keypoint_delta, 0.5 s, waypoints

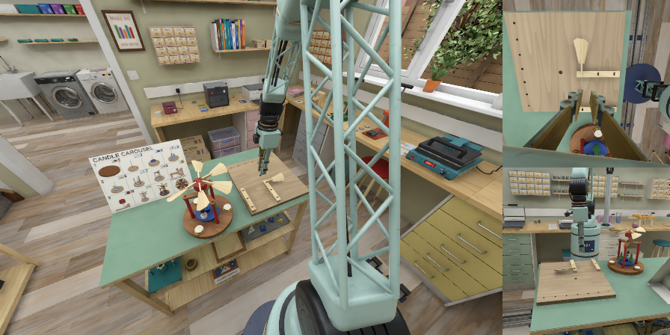R 59 586 671, -6 100 -3, 29 -1 -96, 21. Base. Camera 758, 0 65 76, 100 0 0

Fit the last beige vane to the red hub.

R561576546499500501510501505 B500500500
